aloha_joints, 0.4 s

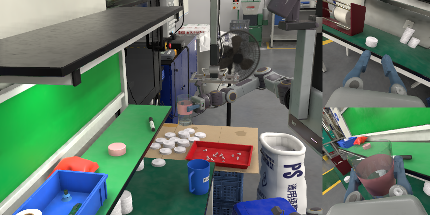R joints 78 94 85 115 -15 -4 83, 468 -338 381, 91 42 -1, 42 -91 0, 69. L joints -11 34 122 105 -61 2 21, 351 192 109, 100 1 -8, 1 -100 0, 24. Torso joints 457. Base. Camera 722 1210 937, -9 -94 -33, -99 11 -4
[-0.191, 0.590, 2.137, 1.825, -1.067, 0.031, 0.370, 0.33, 1.356, 1.633, 1.479, 2.004, -0.268, -0.077, 1.455, 0.96, 0.457, 0.000, 0.000, 0.000]

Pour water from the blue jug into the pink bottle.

[-0.193, 0.589, 2.137, 1.831, -1.069, 0.044, 0.368, 0.33, 1.356, 1.633, 1.480, 2.003, -0.267, -0.078, 1.455, 0.44, 0.457, 0.000, 0.000, 0.000]
